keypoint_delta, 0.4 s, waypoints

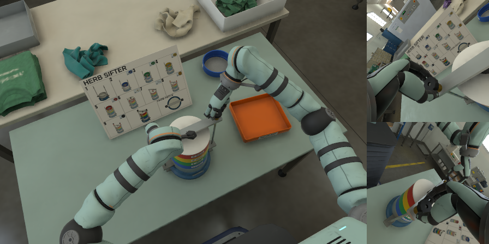R 90 746 423, 0 100 -1, -76 0 -65, 27, tips 13 20 104, 17 59 105, 3 59 105. L -105 746 328, 1 100 0, 58 0 -81, 26, tips 11 -20 104, 18 -59 105, 4 -58 105. Base. Camera 1062, -3 89 46, 100 3 0

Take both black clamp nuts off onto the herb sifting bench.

R500495500478500499519500503t502526491i500483495m501492498 L500494501499501521499500479t506474490i499518495m500508497 B500500500
